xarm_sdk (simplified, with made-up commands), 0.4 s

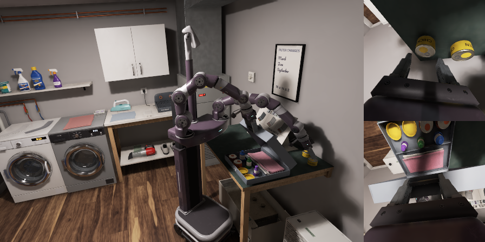R 388 94 1159, 14 28 -95, -88 47 0, 70. L 661 395 937, 43 26 -86, -53 85 -1, 63. Base. Camera 1039 -1022 1724, -72 60 -37, 66 75 -8
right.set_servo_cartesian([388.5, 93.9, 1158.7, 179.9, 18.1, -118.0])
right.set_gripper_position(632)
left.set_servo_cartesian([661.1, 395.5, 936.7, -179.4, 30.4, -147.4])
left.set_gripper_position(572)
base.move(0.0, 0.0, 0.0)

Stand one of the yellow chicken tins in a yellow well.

right.set_servo_cartesian([389.3, 95.2, 1156.3, 179.8, 17.8, -117.9])
right.set_gripper_position(538)
left.set_servo_cartesian([670.3, 402.1, 897.8, -179.8, 30.1, -147.6])
left.set_gripper_position(701)
base.move(-0.1, 0.0, 0.0)
